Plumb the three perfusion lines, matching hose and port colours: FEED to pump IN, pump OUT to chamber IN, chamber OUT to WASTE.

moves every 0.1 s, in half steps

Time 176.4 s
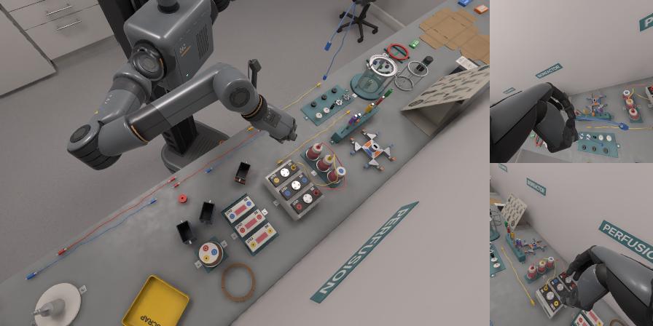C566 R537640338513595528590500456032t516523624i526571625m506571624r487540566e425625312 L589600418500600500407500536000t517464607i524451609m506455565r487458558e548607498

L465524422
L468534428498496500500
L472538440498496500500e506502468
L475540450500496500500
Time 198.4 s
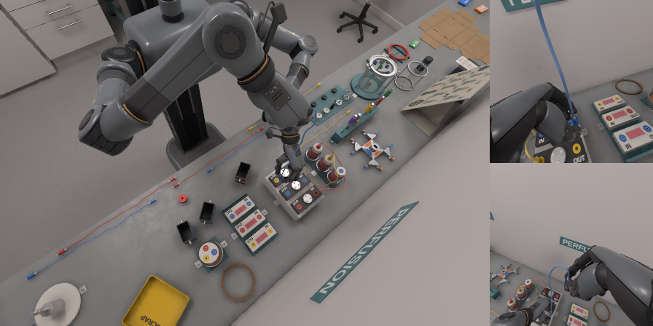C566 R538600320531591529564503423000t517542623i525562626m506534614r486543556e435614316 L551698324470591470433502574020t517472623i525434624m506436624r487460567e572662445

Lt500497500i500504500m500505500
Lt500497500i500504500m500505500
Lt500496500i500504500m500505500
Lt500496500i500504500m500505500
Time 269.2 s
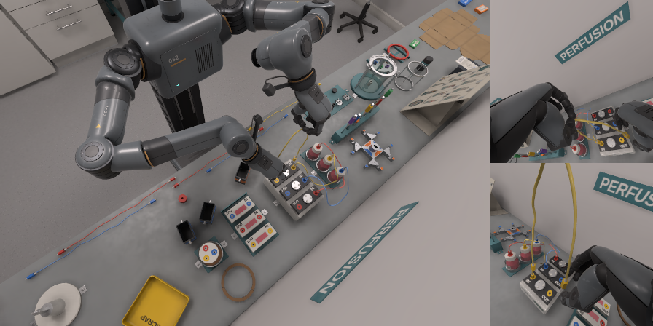C566 R539678325516594530581505441032t517522623i526572625m506571624r487541566e421640310 L554634336500600500418500557000t518461608i524449610m506455565r487458558e570619428

R502500502
hold
hold
R502500502502500500500t500502500i500497500m500498500
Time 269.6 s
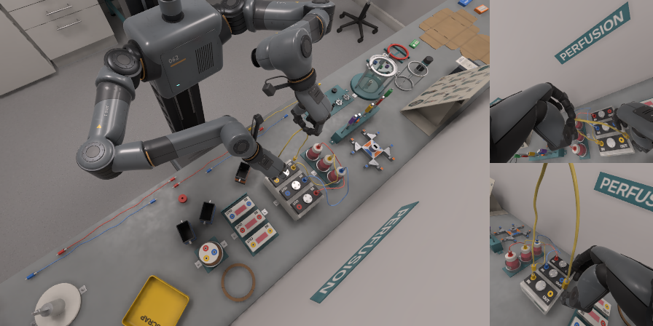C566 R539679326516594530581505441032t517522623i526572625m506571624r487541566e421641310 L554634335500600500418500557000t518461608i524449610m506455565r487458558e570618428

R504500502502500498500t500504500i500495500m500495500
Ri500495500
Rt500504500i500495500m500495500
R500500502i500495500m500495500
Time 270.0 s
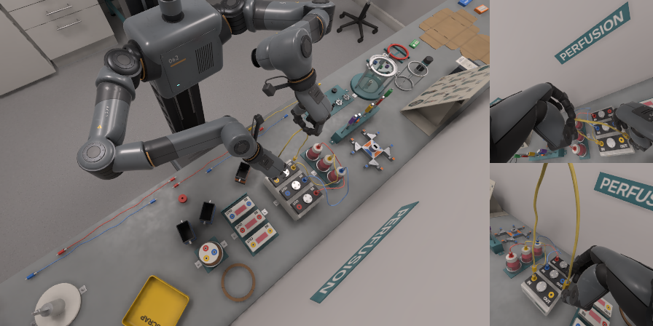C566 R540679326517594530581504441022t517527623i525565625m506565624r487541566e421641310 L554634335500600500418500557000t518461608i524449610m506455565r487458558e570618428

Rt500503500i500495500m500495500
Rt500503500i500495500m500495500
Rt500503500i499495500m500495500
Rt500503500i499495500m500495500
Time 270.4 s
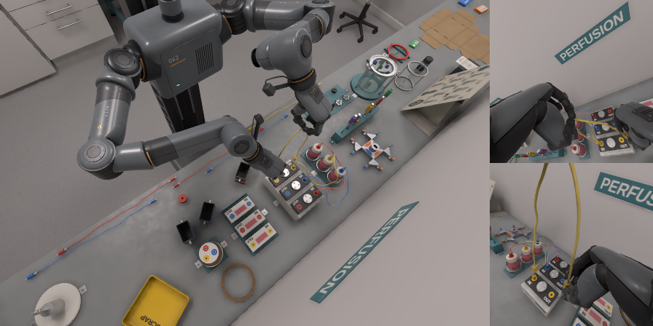C566 R540679326517594530581504441013t517530623i525559625m506559625r487541566e421641310 L554634335500600500418500557000t518461608i524449610m506455565r487458558e570618428

R500500500t500503500i499494500m500495500
Rt500504500i499494500m500495500
Rt500499500i500499499m500495500
Rt501510498i500494498m500496498
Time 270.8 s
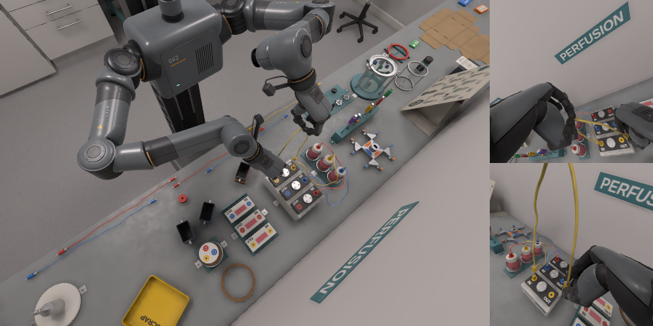C566 R540679326517594530581504441007t517530624i524556625m506553625r487541566e421641310 L554634335500600500418500557000t518461608i524449610m506455565r487458558e570618428

Rt503529488i499485493m500489493r500500498
Rt507545475i498476488m500482487r500500497
Rt508545471i498472484m500483487
Rt510542474i497467483m500486491r500500497
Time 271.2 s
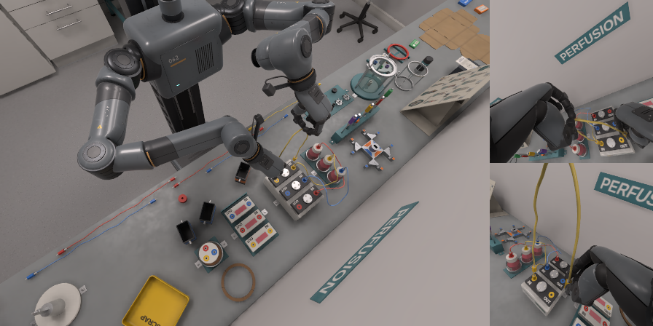C566 R540679326517594530581504441000t515539621i524558625m506545619r487541564e421641310 L554634335500600500418500557000t518461608i524449610m506455565r487458558e570618428

Ri497466482m500486491r500500497
Ri497465482m500485491
Rt510542474i497464481m500484490r500500497
R498492498t510543473i497463481 L500500500500500502500
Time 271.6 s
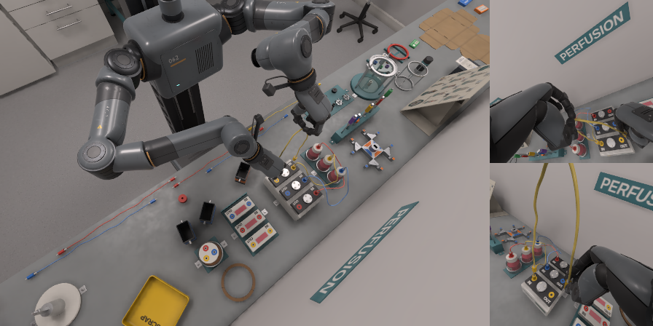C566 R540679326517594531581504441000t515538622i524558626m506543620r487541560e421641310 L554634335500600500418500557000t518461608i524449610m506455565r487458558e570618428

R498482498500502500500 L500500500498500504500
R496462496500504498500t511544472i497463480m500484489r500501498 L502500500494500508500
R492440492502506498500e490468499 L502502502489500511500
R491420489502508498500e490460499 L504500504485500513500
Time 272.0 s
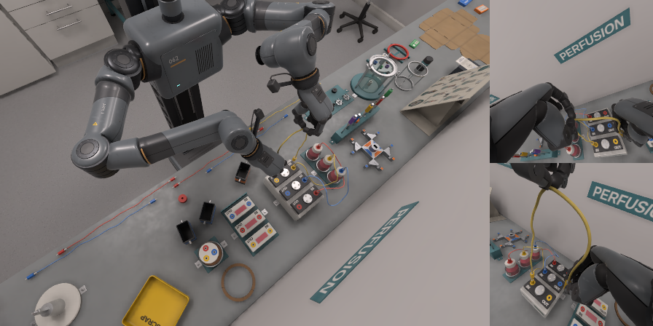C566 R539668324519593531579504438000t515537622i524556626m506542620r487542558e420637310 L554635335493600494418498557000t518461608i524449610m506455565r487458558e571620430

R491406489500508496500t511546471i497463480r500501498e494460502 L504502504483500515500
R491400487500508496500e496456504 L504500502481498519500
R489400487502508496500 L504504500481500519500
R491398487502508496500i497462479m500484488 L506502500483500519500
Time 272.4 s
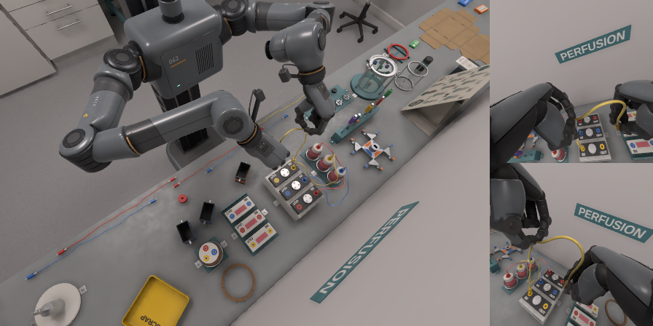C566 R537646322525592530575502433000t515537622i524556627m506542620r486543556e419628311 L555635335480596480418495557000t518461608i524449610m506455565r487458558e573625437

R491400487500510496500 L504504502483500519500
R494400492500510496500 L504502502481500517500
R498400494500508496500t512547470 L504502502481500517500e508514539
R502398498500508496500 L504504500483500519500
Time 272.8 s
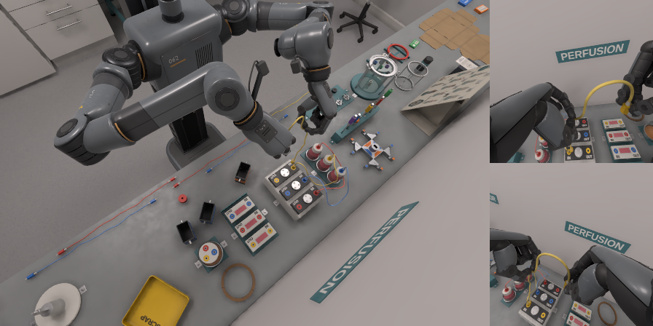C566 R536624319529591528570500428000t515537623i524556627m506542620r486543556e421620312 L556635335467589467419491558000t518461608i524449610m506455565r487458558e575629444

R506398500500510496500 L506506500485500519500t500495497
R508408500502510496500 L506506498489500519500
R508418502502508498500 L506506498493502518500
R504436500500506498500 L506504498495504514500
